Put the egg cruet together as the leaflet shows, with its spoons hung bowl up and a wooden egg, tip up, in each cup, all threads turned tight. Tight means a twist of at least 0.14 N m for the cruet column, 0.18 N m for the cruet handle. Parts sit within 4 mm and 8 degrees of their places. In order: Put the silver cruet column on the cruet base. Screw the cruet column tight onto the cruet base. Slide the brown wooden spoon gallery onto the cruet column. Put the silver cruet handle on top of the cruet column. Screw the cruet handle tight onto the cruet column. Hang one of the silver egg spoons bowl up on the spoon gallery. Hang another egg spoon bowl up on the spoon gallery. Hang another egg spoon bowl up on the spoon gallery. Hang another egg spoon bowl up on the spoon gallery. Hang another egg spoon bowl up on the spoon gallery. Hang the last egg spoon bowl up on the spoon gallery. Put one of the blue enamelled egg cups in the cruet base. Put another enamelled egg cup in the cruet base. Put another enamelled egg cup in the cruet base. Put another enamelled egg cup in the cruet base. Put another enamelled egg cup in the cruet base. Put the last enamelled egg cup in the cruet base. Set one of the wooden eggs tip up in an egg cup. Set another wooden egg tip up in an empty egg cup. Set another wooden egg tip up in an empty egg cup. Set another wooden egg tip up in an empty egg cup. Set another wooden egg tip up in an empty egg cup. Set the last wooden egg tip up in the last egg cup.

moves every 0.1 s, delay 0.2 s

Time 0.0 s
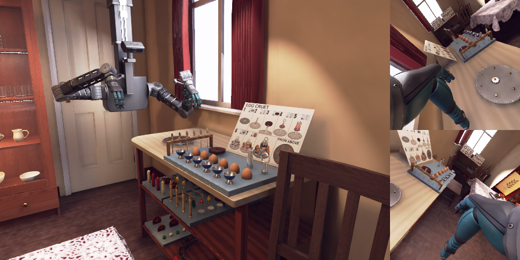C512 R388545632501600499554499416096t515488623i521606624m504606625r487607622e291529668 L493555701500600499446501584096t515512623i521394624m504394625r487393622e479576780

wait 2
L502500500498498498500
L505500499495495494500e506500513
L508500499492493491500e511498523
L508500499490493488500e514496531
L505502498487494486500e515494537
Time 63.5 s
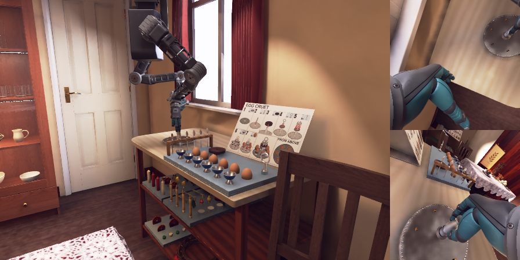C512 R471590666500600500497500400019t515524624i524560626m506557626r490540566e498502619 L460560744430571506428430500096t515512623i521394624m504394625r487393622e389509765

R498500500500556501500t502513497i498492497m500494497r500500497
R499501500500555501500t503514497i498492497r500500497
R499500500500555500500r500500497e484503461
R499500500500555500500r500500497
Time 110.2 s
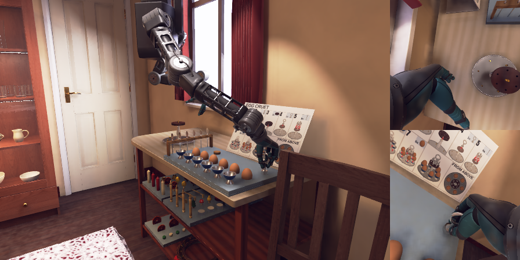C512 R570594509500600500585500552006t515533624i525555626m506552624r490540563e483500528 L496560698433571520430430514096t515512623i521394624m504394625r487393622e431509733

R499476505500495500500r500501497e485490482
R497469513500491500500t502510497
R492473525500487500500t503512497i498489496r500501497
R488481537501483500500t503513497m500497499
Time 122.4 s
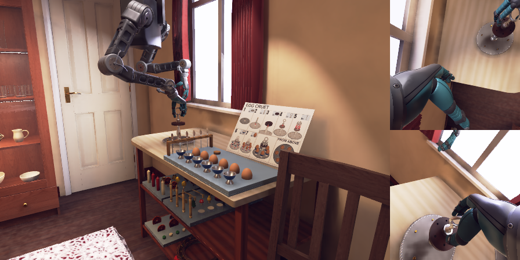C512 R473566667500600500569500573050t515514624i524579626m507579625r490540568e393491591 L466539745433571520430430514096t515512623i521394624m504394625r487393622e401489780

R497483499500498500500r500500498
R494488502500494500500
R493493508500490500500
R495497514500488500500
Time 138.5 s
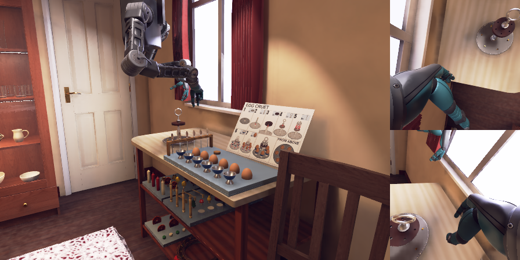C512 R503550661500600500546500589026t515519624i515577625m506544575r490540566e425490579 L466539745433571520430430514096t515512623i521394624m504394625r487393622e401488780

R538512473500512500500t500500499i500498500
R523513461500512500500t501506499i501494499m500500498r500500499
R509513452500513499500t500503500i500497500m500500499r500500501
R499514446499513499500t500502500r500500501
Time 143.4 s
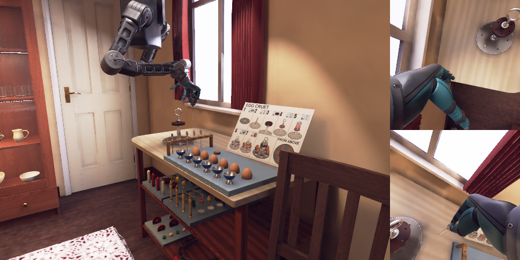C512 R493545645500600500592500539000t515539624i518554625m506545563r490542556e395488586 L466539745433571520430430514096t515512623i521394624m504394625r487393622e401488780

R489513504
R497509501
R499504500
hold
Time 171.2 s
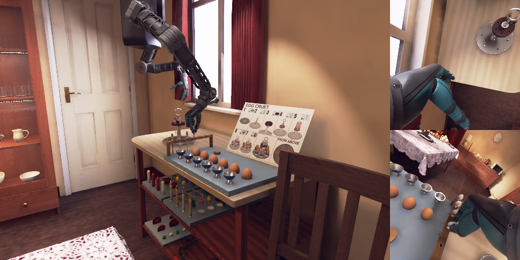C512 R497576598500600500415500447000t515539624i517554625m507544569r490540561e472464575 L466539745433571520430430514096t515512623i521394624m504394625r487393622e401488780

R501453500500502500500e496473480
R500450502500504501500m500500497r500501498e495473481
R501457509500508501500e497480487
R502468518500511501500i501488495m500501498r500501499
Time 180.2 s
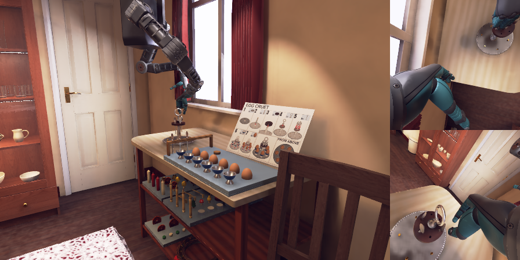C512 R477561677500600500419500558008t515530625i515562626m506544575r490540566e474475590 L466539745433571520430430514096t515512623i521394624m504394625r487393622e401488780

R460501510500491500500
R455503489500490501500
R458503472500489500500
R466504456500489500500
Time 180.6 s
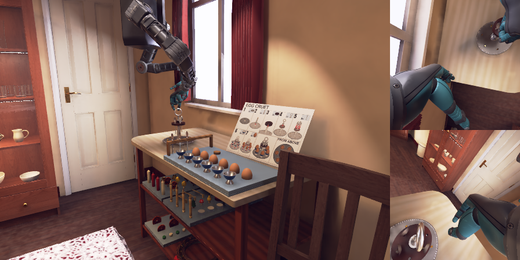C512 R465558685501600500413501548008t515530625i515563626m506544575r490540566e476477596 L466539745433571520430430514096t515512623i521394624m504394625r487393622e401488780

R474504450500489501500
R484503445500489501500e489483465
R490503444500489500500e489480466
R494504443499489500500e487479467
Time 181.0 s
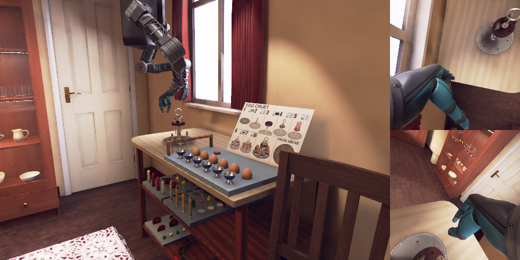C512 R450560670500600500406500534008t515530625i515563626m506544575r490540566e471475585 L466539745433571520430430514096t515512623i521394624m504394625r487393622e401488780

R495504443499489500500e484479469
R496504442500489500500e483478470
R496503442500489500500
R496504443499489501500
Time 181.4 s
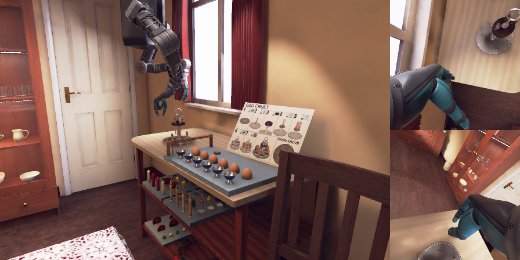C512 R446561647501600500402501519008t515530625i515563626m506544575r490540566e465466571 L466539745433571520430430514096t515512623i521394624m504394625r487393622e401488780

R496504443499489500500
R496504443499489500500
R496504444500490500500e470483479
R497506449500490500500
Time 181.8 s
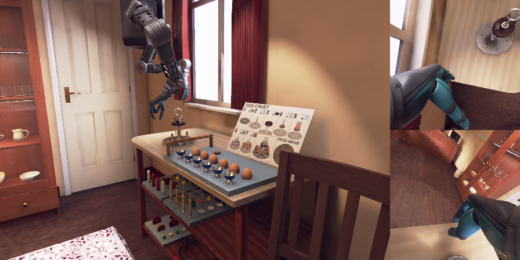C512 R444563626500600500400500505008t515530625i515563626m506544575r490540566e456457560 L466539745433571520430430514096t515512623i521394624m504394625r487393622e401489780

R496509454499491500500
R498511469499494500500
R499511482
R499507493500499500500
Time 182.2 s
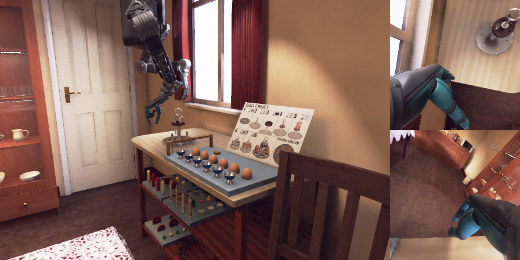C512 R442565601500600500401500489008t515530625i515563626m506544575r490540566e445451553 L466539745433571520430430514096t515512623i521394624m504394625r487393622e401488780

hold
hold
hold
B501498504
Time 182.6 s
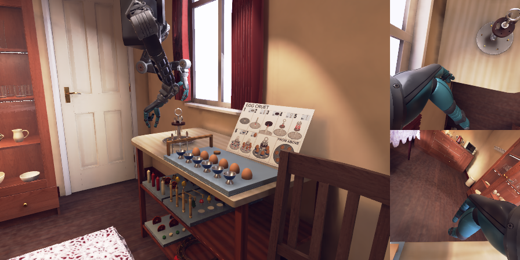C512 R441568596500600500401500486008t515530625i515563626m506544575r490540566e444451553 L466539745433571520430430514096t515512623i521394624m504394625r487393622e401488780

B504495515
B508491531
B511487548
B513483560
B514479568
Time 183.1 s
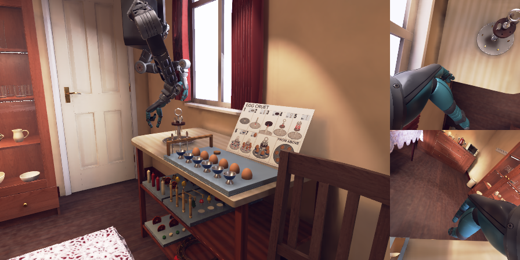C512 R446568595500600500402500482008t515530625i515563626m506544575r490540566e452451552 L465539745432571517429430511096t515512623i521394624m504394625r487393622e398488777

B514477572
B514477571
B511479565
B508481555
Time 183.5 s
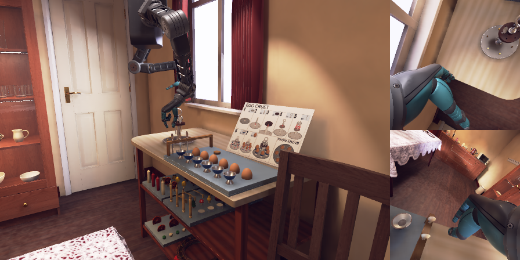C512 R468568593500600500407500464008t515530625i515563626m506544575r490540566e482451551 L458539743430571504428430497096t515512623i521394624m504394625r487393622e387488762

B505485542
B503491526
hold
hold
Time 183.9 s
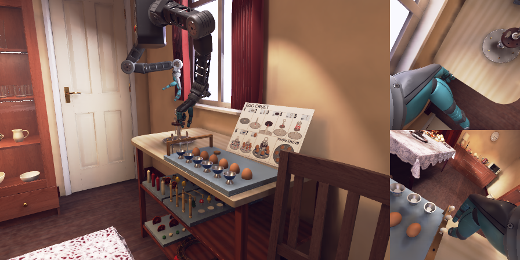C512 R487568593500600500414500449008t515530625i515563626m506544575r490540566e507451554 L452539740431572492430430486096t515512623i521394624m504394625r487393622e379488747

hold
hold
hold
R500504499
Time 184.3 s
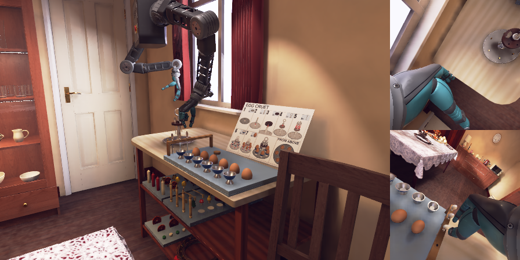C512 R489568593500600500415500448008t515530625i515563626m506544575r490540566e509451555 L451539740431571491430430484096t515512623i521394624m504394625r487393622e378488746

R499509499
R499516498
R499521498t500507500i501494500
R499519498
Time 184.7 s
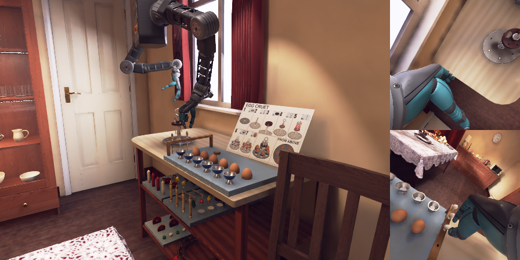C512 R489570593500600500415500448008t515530625i515563626m506544575r490540566e509452556 L451539740431571491430430485096t515512623i521394624m504394625r487393622e378488746

R499513500t500507500i501493500
R500506500t500506499i501493499
Rt500506499i501494499
Rt500503499i500496499
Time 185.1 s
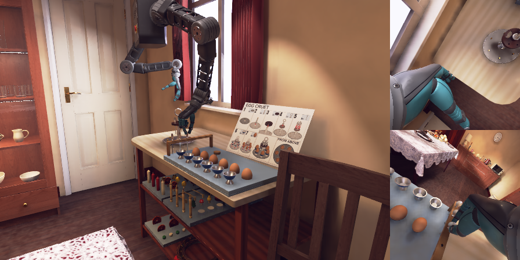C512 R488577593500600500415500448000t515536625i516558626m506544575r490540566e510457559 L451539740431571491430430484096t515512623i521394624m504394625r487393622e378488746

Rt501508497i501492497m500500498r500500499
Rt501512495i502487495m500500497r500500497
Rt501513495i502487495m500500497
Rt501513495m500500497r500500497
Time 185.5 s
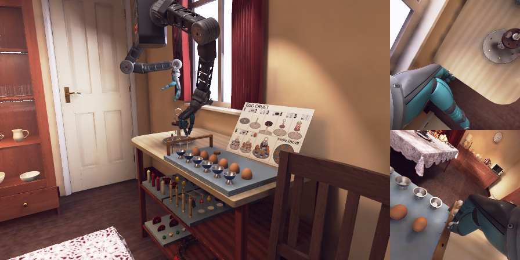C512 R488578593500600500415500448000t515539625i516554626m506544574r490540566e510457559 L451539740431571491430430484096t515512623i521394624m504394625r487393622e378488746

Rm500500497r500500497
Rm500500497
Rm500500497r500500497
hold
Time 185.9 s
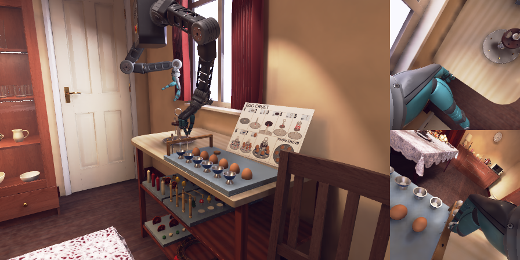C512 R488578593500600500415500448000t515539624i516554626m506544570r490540562e510457559 L451539740431571491430430484096t515512623i521394624m504394625r487393622e378488746

R500500501m500500497r500501497
hold
Rm500500497r500501498
hold
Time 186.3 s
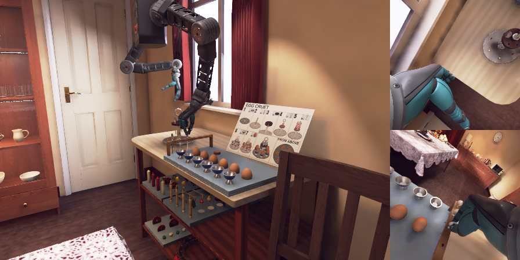C512 R488578593500600500415500448000t515539624i516554626m506544567r490540559e510457559 L451539740431571491430430485096t515512623i521394624m504394625r487393622e378488746

R500500500
R500497500m500501498r500502499
R500491500
R500479500
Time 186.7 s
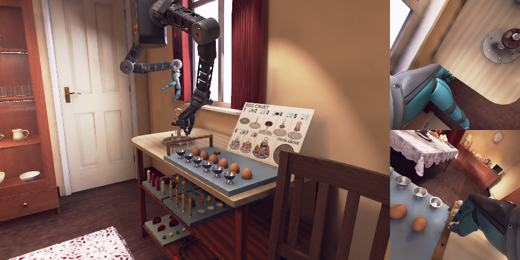C512 R488578593500600500415500448000t515539624i516554626m506544564r490542556e510457559 L451539740431571491430430484096t515512623i521394624m504394625r487393622e378488746

R500466500
R500456500
R500450501
R497452506500501500500
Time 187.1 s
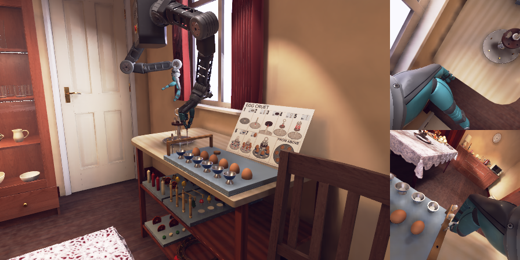C512 R488567593500600500415500448000t515539624i516554626m506545562r490543556e509452555 L451539740431571491430430485096t515512623i521394624m504394625r487393622e378488746

R492462513
R485475524500502501500
R478487535500502501500e517511516
R472494543499502500500
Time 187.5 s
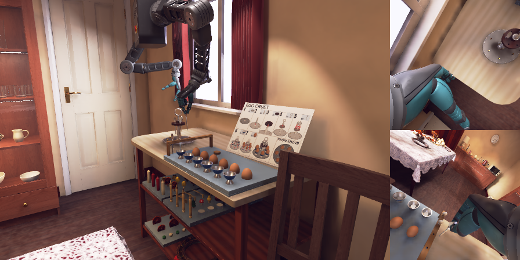C512 R486550596501600500414501449000t515540624i516554626m506545562r490543556e503442547 L451539740431571491430430485096t515512623i521394624m504394625r487393622e378488745

R471497547500502500500
R469498547500502501500
R470499547500503501500
R470499548
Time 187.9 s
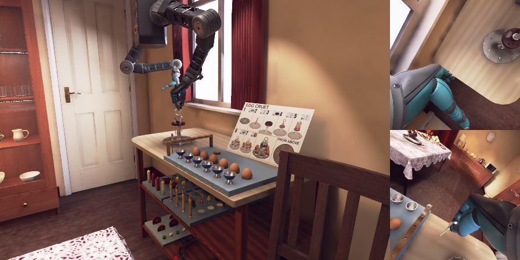C512 R475547615500600500413500451000t515540624i516554626m506545562r490543556e511450556 L451539740430571491430430484096t515512623i521394624m504394625r487393622e378489746

R470498547501502500500t502512496i502487495
R470498547501502500500
R470498547500503500500
R471498548500503500500e501528551
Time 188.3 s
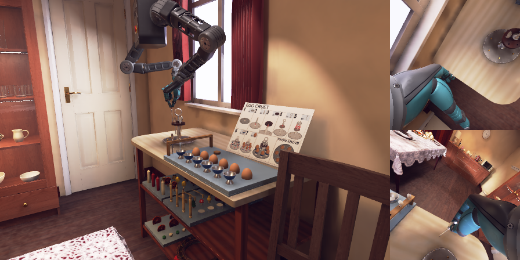C512 R463546635500600500411500454000t515540624i516554626m506545562r490543556e518464574 L451539740430571491430430484096t515512623i521394624m504394625r487393622e378489746

R473499549
R479499551501502500500
R486498553
R499498554501503500500
